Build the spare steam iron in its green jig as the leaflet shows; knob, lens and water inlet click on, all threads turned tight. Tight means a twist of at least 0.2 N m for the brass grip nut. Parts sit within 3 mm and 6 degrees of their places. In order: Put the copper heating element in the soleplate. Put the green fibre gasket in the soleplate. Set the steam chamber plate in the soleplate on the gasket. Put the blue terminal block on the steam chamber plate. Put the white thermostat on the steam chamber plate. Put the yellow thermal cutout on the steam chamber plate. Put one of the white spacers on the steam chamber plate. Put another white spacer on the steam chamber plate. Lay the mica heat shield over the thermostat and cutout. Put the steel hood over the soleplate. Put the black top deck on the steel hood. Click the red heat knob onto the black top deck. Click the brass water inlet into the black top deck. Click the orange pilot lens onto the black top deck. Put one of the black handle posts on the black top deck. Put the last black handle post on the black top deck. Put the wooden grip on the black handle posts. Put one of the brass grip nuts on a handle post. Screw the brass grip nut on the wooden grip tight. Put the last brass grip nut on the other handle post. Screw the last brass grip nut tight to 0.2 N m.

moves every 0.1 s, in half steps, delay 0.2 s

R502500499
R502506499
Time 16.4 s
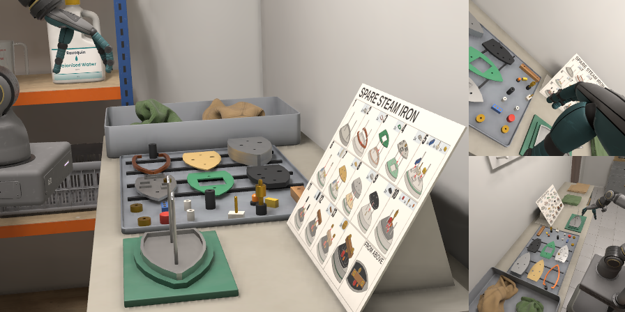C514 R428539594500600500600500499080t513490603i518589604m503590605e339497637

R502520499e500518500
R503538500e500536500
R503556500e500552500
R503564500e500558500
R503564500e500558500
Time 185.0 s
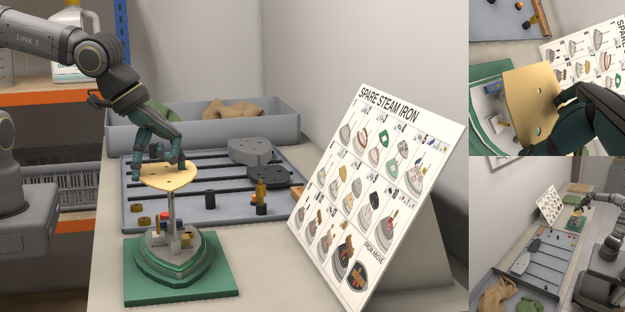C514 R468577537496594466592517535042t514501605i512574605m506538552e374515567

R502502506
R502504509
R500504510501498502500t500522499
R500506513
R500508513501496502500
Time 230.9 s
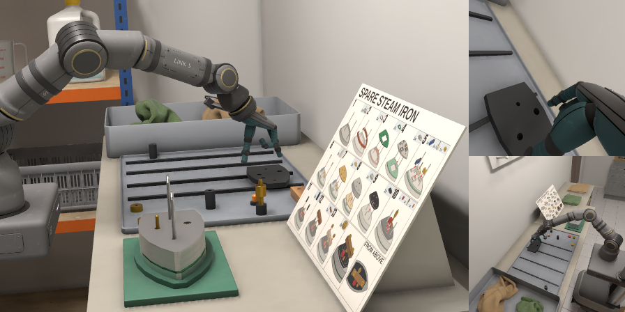C514 R513600655500600500589500546055t513493604i513585605m506537563e427531601

R499544498
R499548498
R500544500
R500534500
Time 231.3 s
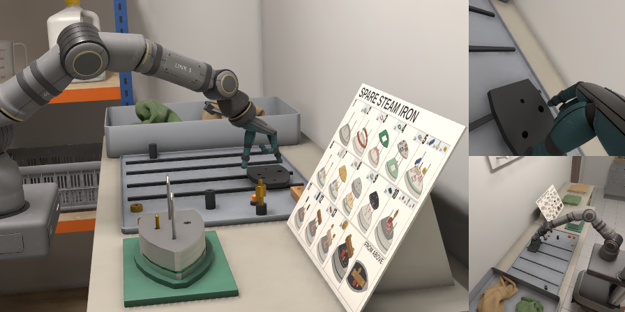C514 R513604655500600500589500546055t513493604i513585605m506537563e428532601

R502522499
R502512499
hold
hold
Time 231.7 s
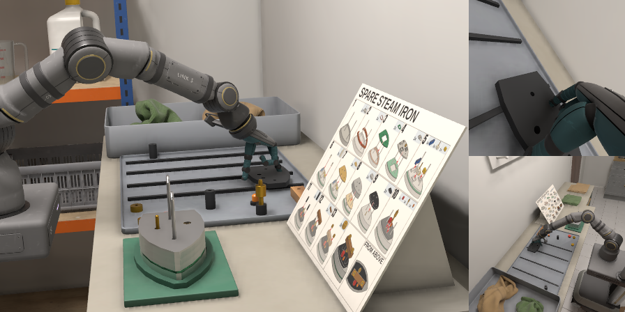C514 R513611655500600499589500546055t513493604i513585605m506537563e429534602

hold
Rt500503500
Rt500506500
hold
Rt500505500
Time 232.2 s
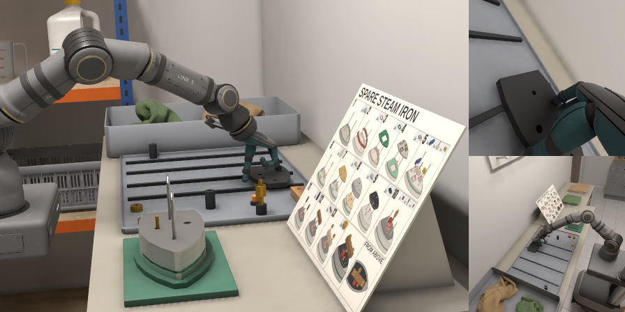C514 R513611655500600500589500546053t513495605i513585605m506537563e429534602

Rt500505500
Rt500505500
Rt500505500
Rt500505500
Rt500501500i500498500
Rt500507500i500490502m500500499
Rt501515500i500482503m500500497
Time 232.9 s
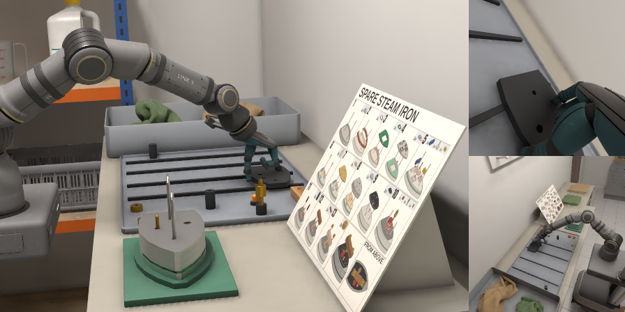C514 R513611655500600500589500546044t513504604i513586605m506537563e429534602

Rt501522498i500478502
Rm500500497
Rt501522498m500500497
hold
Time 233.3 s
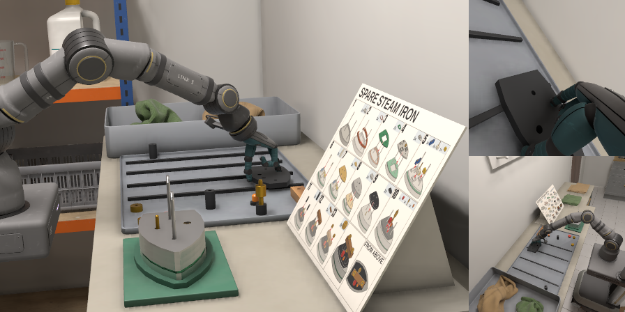C514 R513611655500600500589500546041t513505605i513581606m506537560e429534602

Rm500500497
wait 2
R500482500m500500498
R498466497
R492446481502500499500
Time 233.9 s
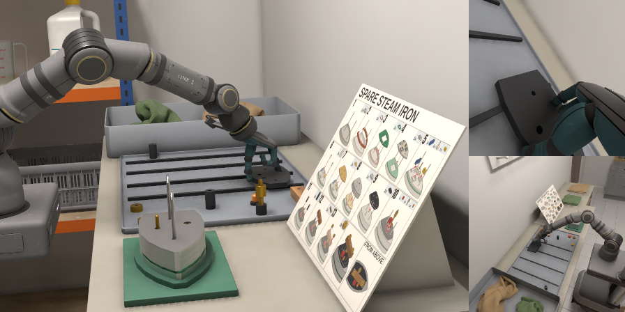C514 R513611655500600499589500546041t512505605i512581606m506537556e429534602

R484434457m500501498
R471430424e456452438
R461432398
R453436379
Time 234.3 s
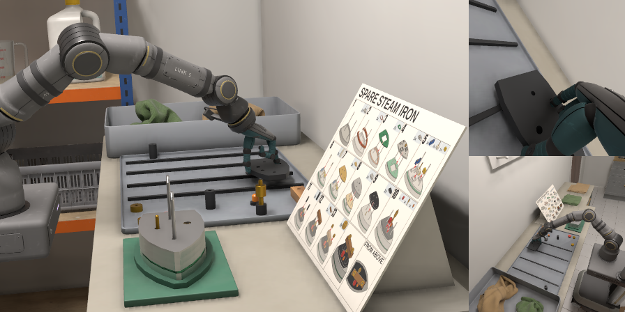C514 R512603651500600500589500546041t512505605i512581606m506537553e425529598

R450440372498502501500
R447444368
R447446368
R447446368
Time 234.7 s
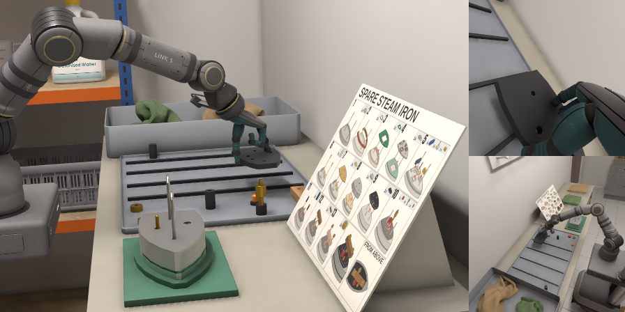C514 R506594635501600500589499545042t512505605i512581606m506538553e417523588

R449446367
R449444367e419484442
R449444367498500501500e420490446
R449446367
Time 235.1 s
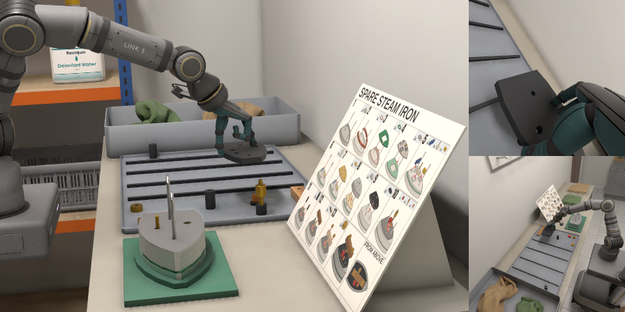C514 R497585612500600500589500545042t512505605i512581606m506538553e401516576

R449448367498502501500
R449450367
R449454364
R448458363
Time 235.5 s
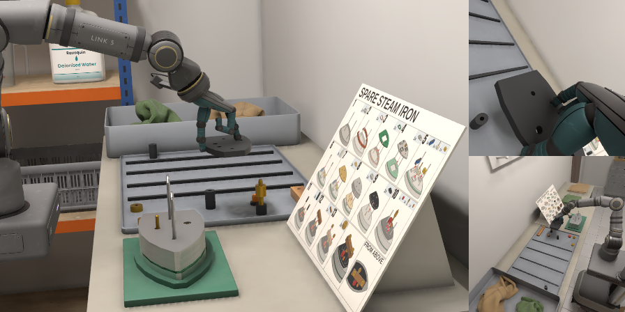C514 R489577592500600499590500544042t512505605i512581606m506538553e389516569

R447464361
R447470361500502500500
R447478361
R447490361e461532460
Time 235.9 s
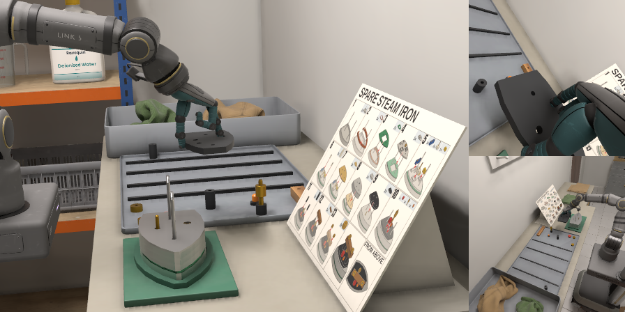C514 R481571573500600499590500544042t512505605i512581606m506538553e382517564

R446502364e468536459
R452516377498502501500e475536461
R461526398
R474534431
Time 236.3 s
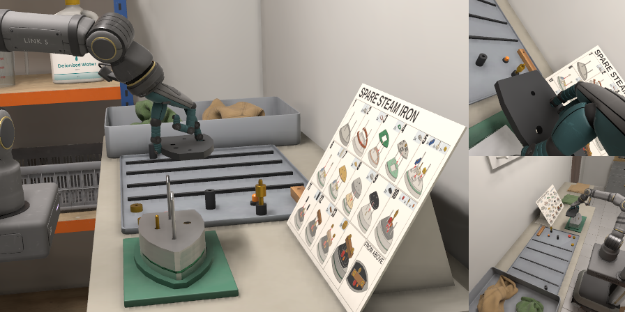C514 R472569548500600499590500543042t512505605i512581606m506538553e374523556

R485536458
R494526482
hold
hold
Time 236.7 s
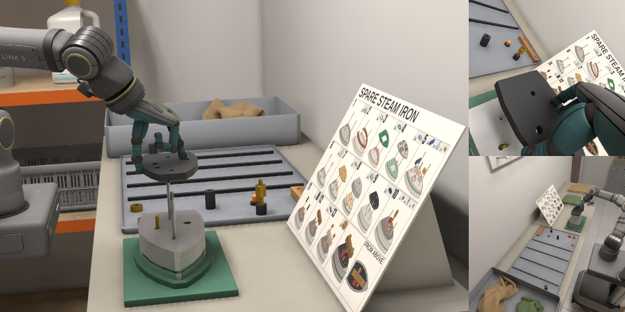C514 R467574537500600499591501542042t512505605i512581606m506538553e373527553

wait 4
R501500502
R502500503
hold
hold
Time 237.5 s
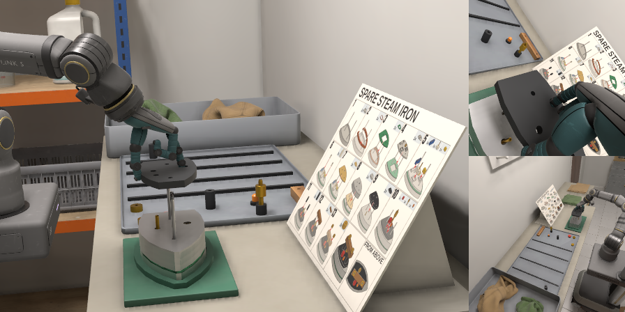C514 R467575537500600498591501542042t512505605i512581606m506538553e373527553

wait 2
R503502500
R502504499503500500500
R502506499506500501500
R500506500
R500508500504500502500
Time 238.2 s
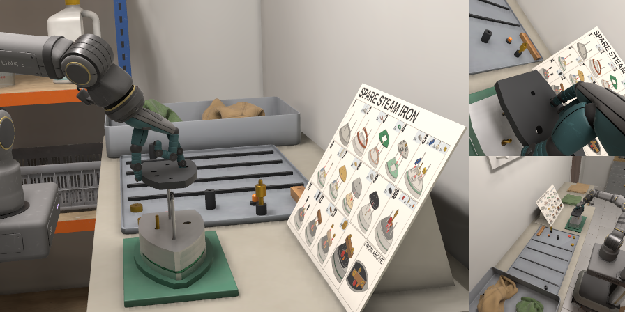C514 R467576537500600498591501542042t512505605i512581606m506538553e373527553

R501510502
R501512502
R501512502t500523498i501482502
R500512500
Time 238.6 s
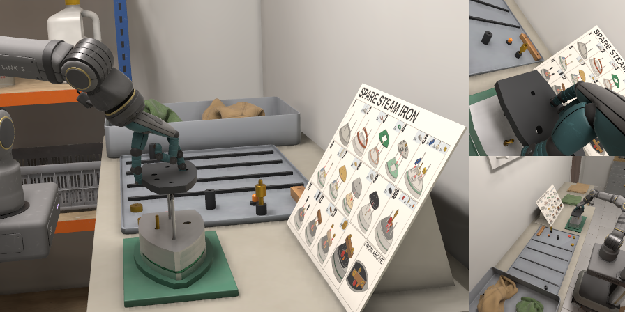C514 R467577537499600501591500542042t512505605i512581606m506538553e373528552

R500512500
R502512499
R503512500
R503512500
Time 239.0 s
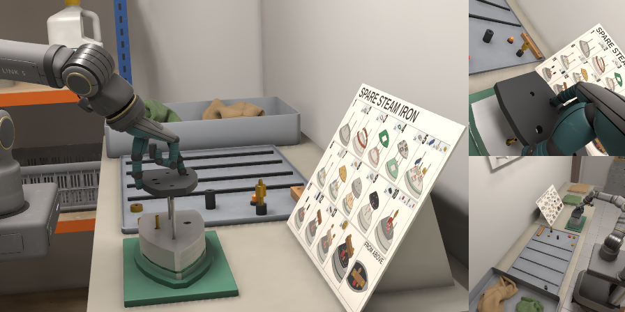C514 R467580537499600501591501542041t512506605i513582606m506538553e373528552

R501512502
hold
hold
hold
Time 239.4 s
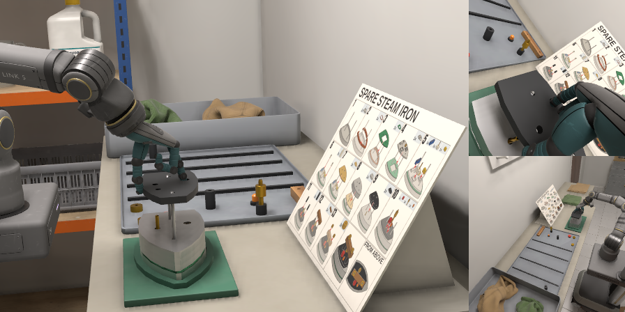C514 R467582537499600501591501542041t512506605i513582606m506538553e373529551

hold
R501500502507500502500
R500502500512500506500t502521498i501480502
R502508499514500504500
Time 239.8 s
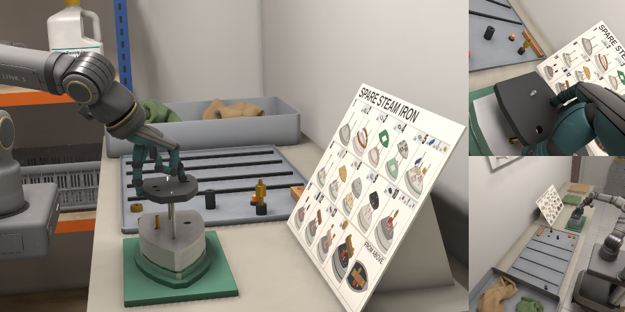C514 R467582537499600501591501542041t512506605i513582606m506538553e373529551

R502512499
R500518500
R500524500
R501532502
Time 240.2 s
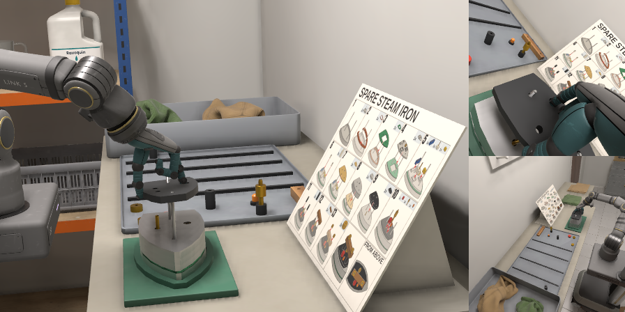C514 R467583537497600507591500542041t512506605i513582606m506538553e374531550

R501540502
R500546500i501479502
R500552500
R499550498
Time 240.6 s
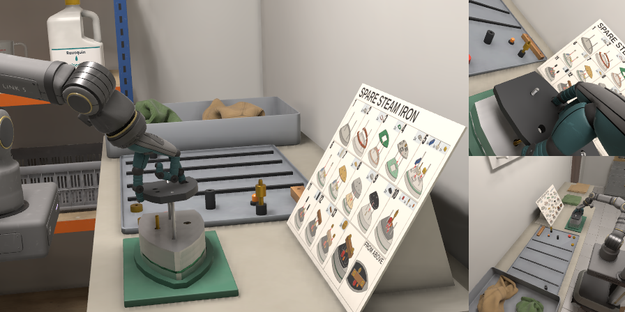C514 R467585537498600508591498542042t513506605i512582606m506538553e374532549

R496556498
R500540500
R498528501
R500524500
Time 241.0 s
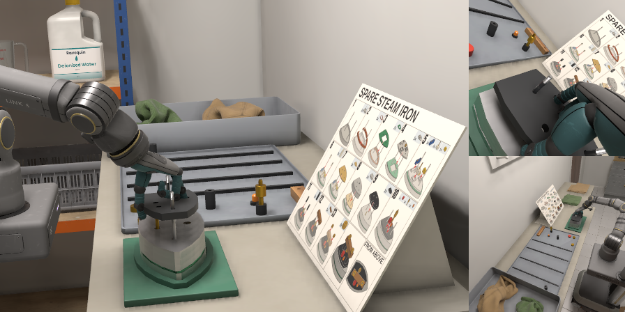C514 R468593537497600508591499542041t514506605i512582606m506538552e374534547

R500520500
hold
hold
hold
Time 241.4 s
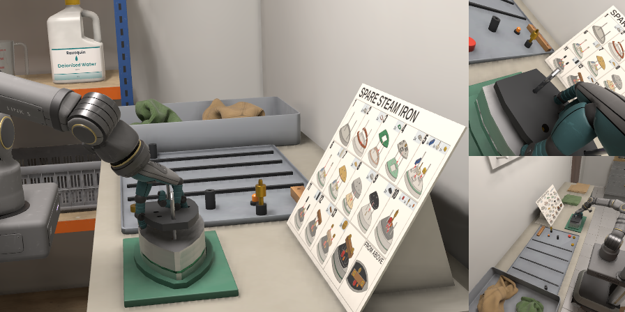C514 R468597537497600508591500542041t514505605i512582606m506538552e375535547

hold
Rt500516499i501484502
Rt500505500i500495501
Rt500499500i500501500
Rt500499500i500501500
R499500498t499499500i501500500
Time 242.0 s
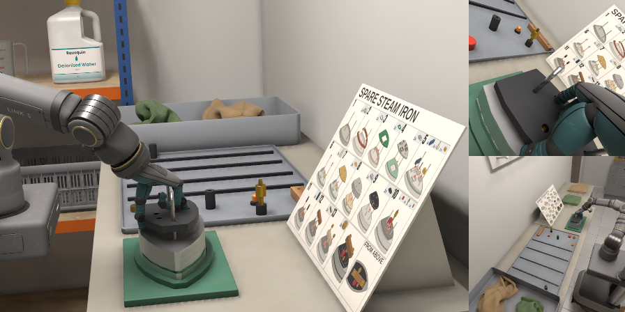C514 R468597537497600508591500542043t514504605i512583606m506538552e375535547

Ri500499500
R500500500
hold
Ri500498501
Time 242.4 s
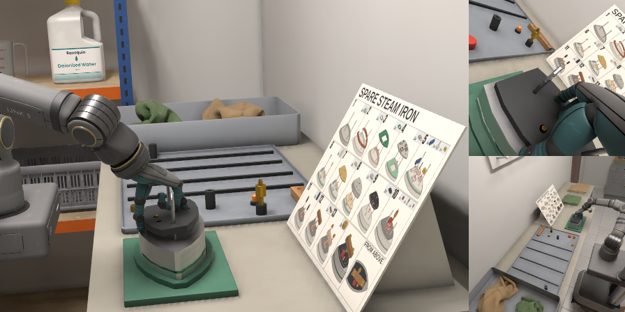C514 R467597537497600508591500542046t514503605i512585605m506538552e375535547

R504500502t500501500
R505500503
Ri500496501
R504498502t501501501
R504494502t501502501
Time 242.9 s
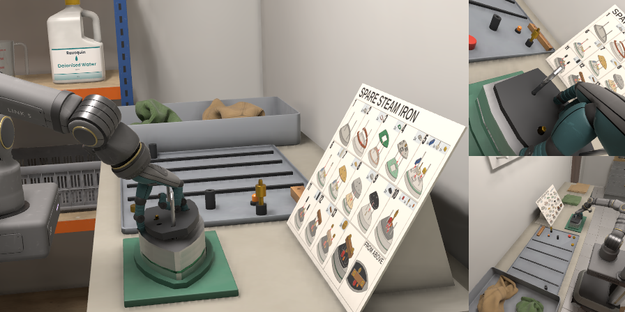C514 R468597537497600508591500542047t513502604i512584605m506538552e375535547

R503488500
R501482502t500503500
R501476502t500504500
R501474502i500501500
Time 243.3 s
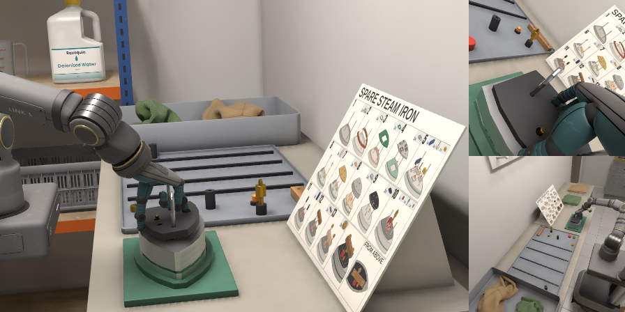C514 R468596537497600508591500542046t514501605i512582606m506538552e375535547

R501474502t500504500
R503480500t500504500
Rt500504500
Rt500504500
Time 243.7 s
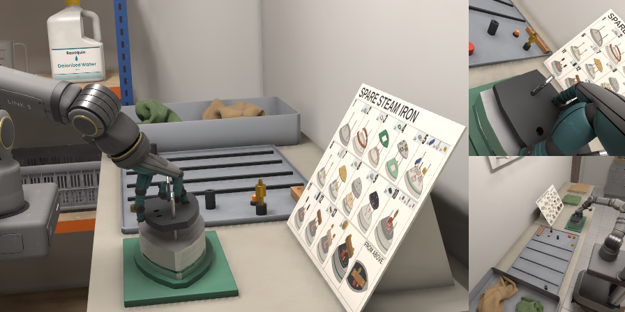C514 R468592537497600508591500542046t514502605i512584606m506538552e375534548

hold
R501498502t500505500
hold
R501498502500500503500i500500499
R501498502499500506500
R500498500500500510500
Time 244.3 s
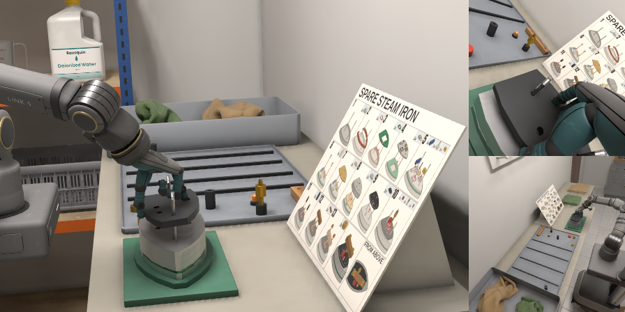C514 R468592537497600508591500542046t514502604i512584605m506538552e375533548

R502500499500500513500t499506501
R502500499498500514500
R503502500
R501504502498500507500
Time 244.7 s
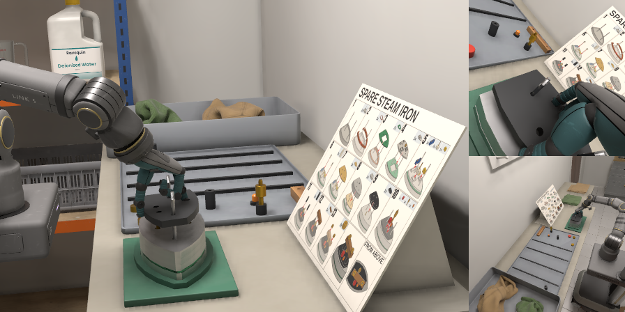C514 R468592537491599507590505542046t514502605i512583606m506538552e378533549

R501506502t500507500
R500508500
R500510500
R500512500i500501500
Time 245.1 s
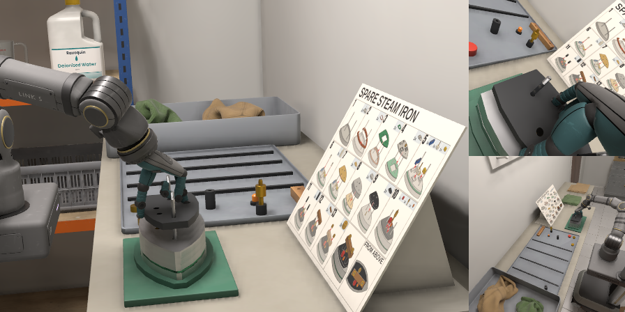C514 R468593537488599507590509542046t513502605i512584606m506538552e380532549

R501512502
R501510502t501507500
Ri500499500
hold
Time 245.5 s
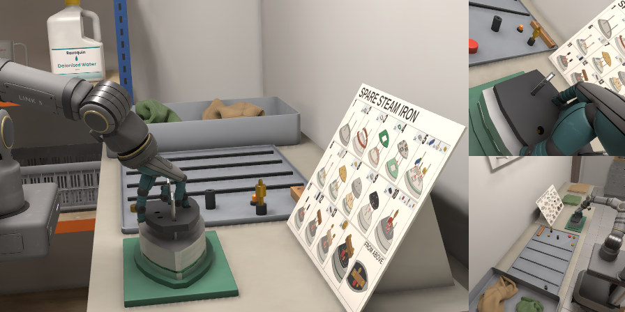C514 R468595537487599507590509542045t514504605i512585605m506538552e380533548

Rt500505500
Ri500498500
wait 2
R500500500501500502500
R500500500504500502500t500507501
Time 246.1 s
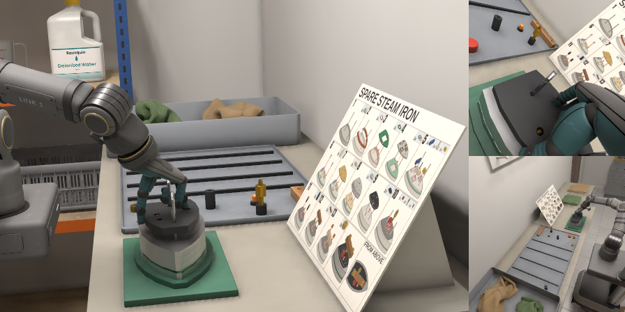C514 R468595537488599507590509542046t514502604i512584605m506538552e380533548

R500504500505500503500
R500506500505500503500
R500508500
R500510500
R500510500
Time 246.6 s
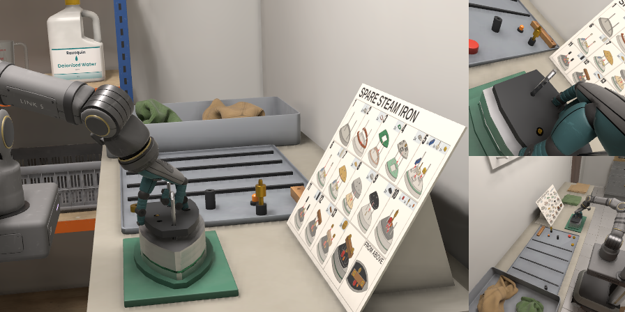C514 R468596537486599509590509542046t514502605i512584605m506538552e381534548

R500510500t500508500e498510494
hold
hold
R501500502
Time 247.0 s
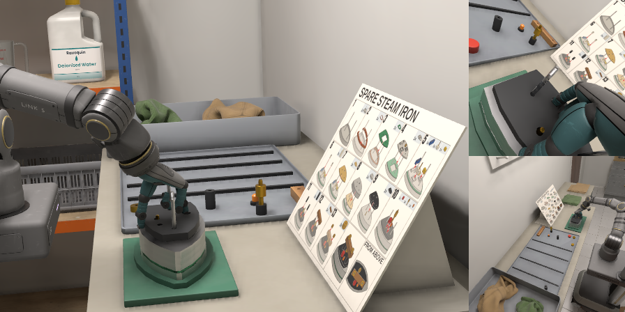C514 R468597537486599510590509542046t514503605i512584605m506538552e380535547

Ri500498501
hold
hold
Ri500497501
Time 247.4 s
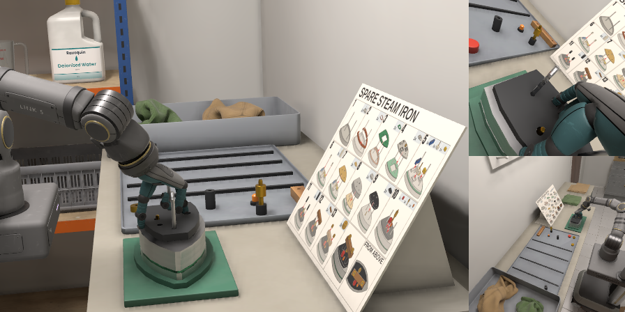C514 R468597537486599510590508542045t514504605i512585605m506538552e380536547

hold
Rt500504500i500498500
Rt500503500
R500500500
Rt500504500
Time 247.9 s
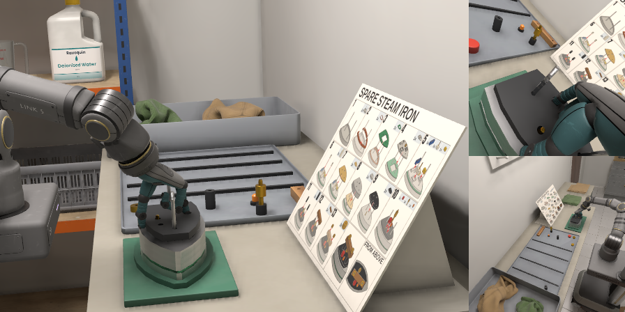C514 R468597537486599510590509542045t514503605i512585605m506538552e380536547

hold
Rt500504501
hold
Rt500504501
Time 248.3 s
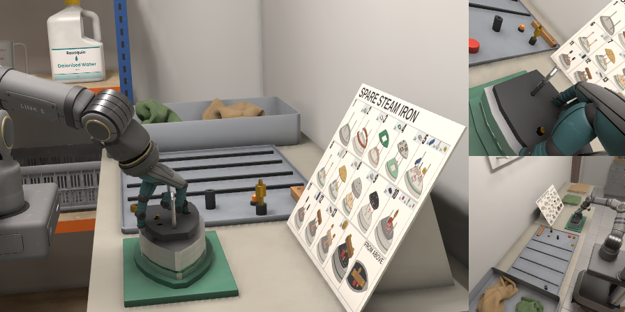C514 R468597537486599510590509542046t514502605i512584605m506538552e380536547

Ri501499500
R501498502497500502500t500503500
R500496503492500506500
R500494503487500510500
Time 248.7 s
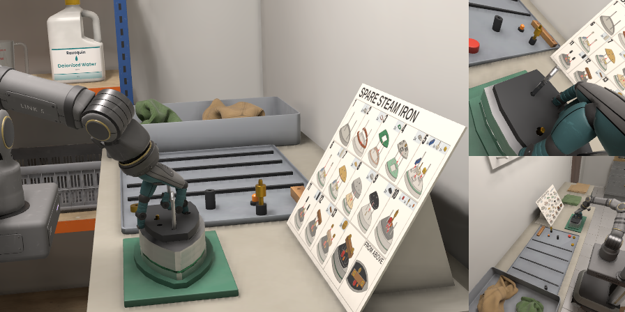C514 R468597537486599510590509542046t514502605i512584605m506538552e380535547

R500492503483500511500i500500499
R501490504480500513500
R501490504480500513500
R501492504481500512500
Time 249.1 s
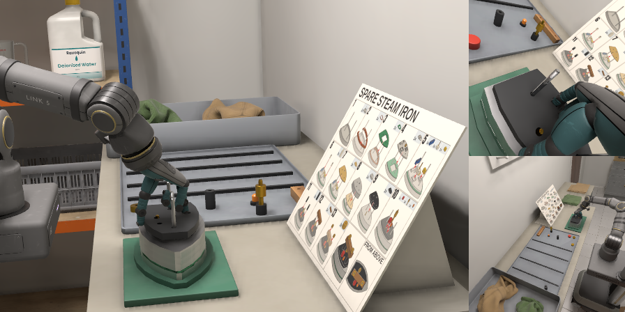C514 R468596537481598502590517541046t514502605i512585605m506538552e382532550

R501492504485500510500i501500499
Rt500502500i501500499
Rt500501500i501501499
Rt500498500i500502499
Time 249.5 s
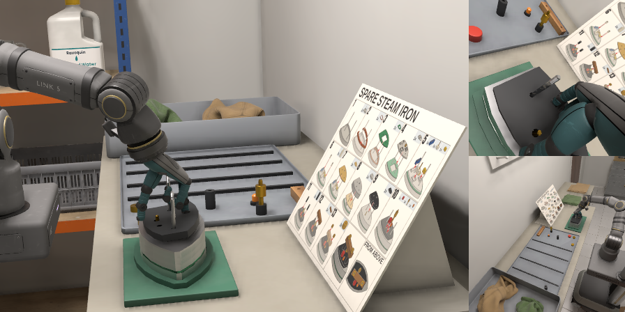C514 R468595538475597493588526539044t514504605i513583606m506538552e385528553

Ri500503498
Rt500498500i500504498
Ri500505498
R500498500i500505498
R501494502i500505498
R501490502i500502499
R503488500t500498500i500501500m500500501
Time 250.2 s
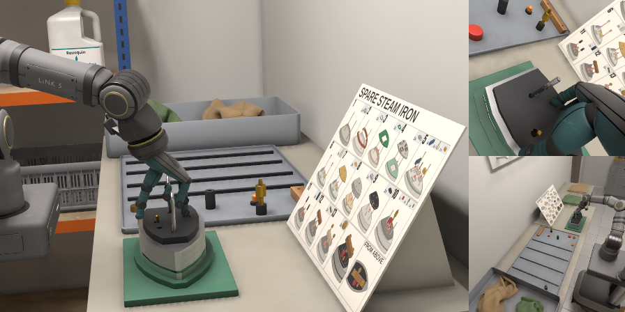C514 R467594538475596492588526539047t514502605i513585605m506538552e385528553

R503486500t500496500i500501500m500499503
R503486500t499494500i500501500m500500505
R501484502i500499500m500500505
R501486502m500500504
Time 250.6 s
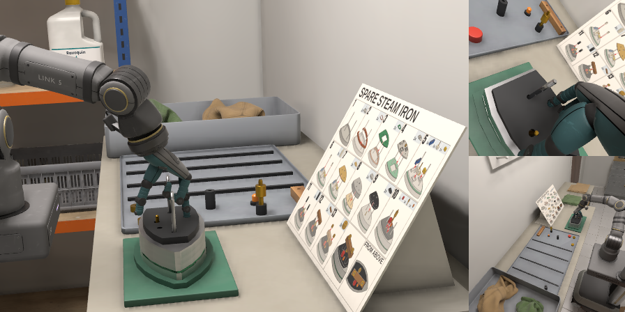C514 R468592538475596492588526539050t514498605i513585605m506537555e385528553

R500486500i500499500m500499503
R500486500m500499503
R500486500m500500503
R501486502
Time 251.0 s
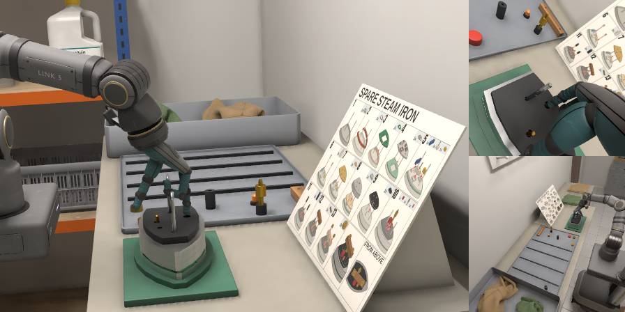C514 R468590538475596492588526539052t513496605i513583605m506536560e385527554

R501488502
hold
hold
hold
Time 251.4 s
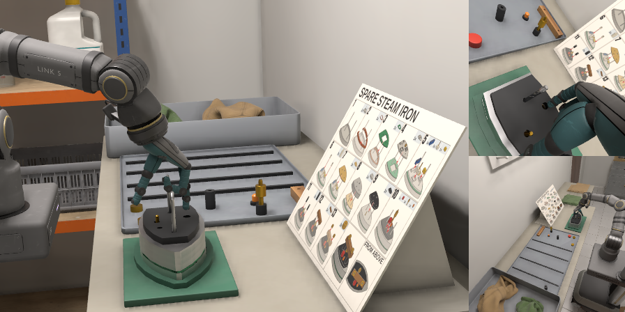C514 R468588538475596492588526539052t513496605i513583605m506537562e385526555

hold
R501484502t500502499i500495500
R500468503t500508499i500490500
R500444513t500510500i500488500
R499432528502498499500t500511500i500489500
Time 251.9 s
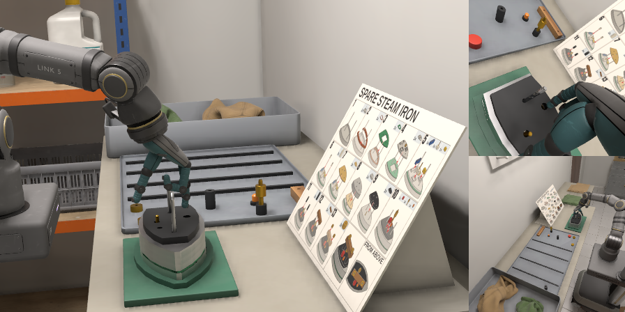C514 R468586538475596492588526539045t513499605i513578606m506537562e385526555

R497442558505490491500t500501500i500499500
R496466585509480483500t500508500i500493500m500500499
R492504606510476480500t500502500i500497500m499500500
R490534617510476480500
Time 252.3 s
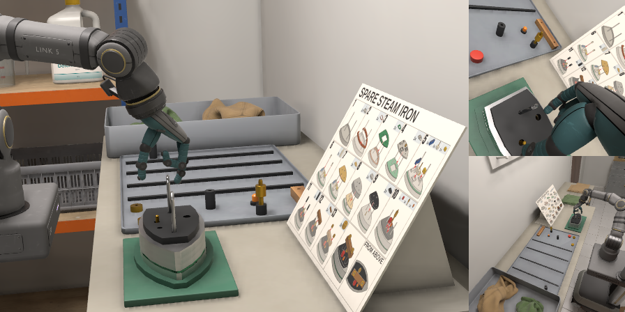C514 R468578543477597493588524541034t513506605i513570606m506537562e383523558

R491556621509480483500t500503500m500500501
R491568621508484484500t500506499i500492499m500500499e470500498
R492574619507486487500t500500499i500500499m500500501e482504494
R492574616506486488500t500501500i500502500e492506493
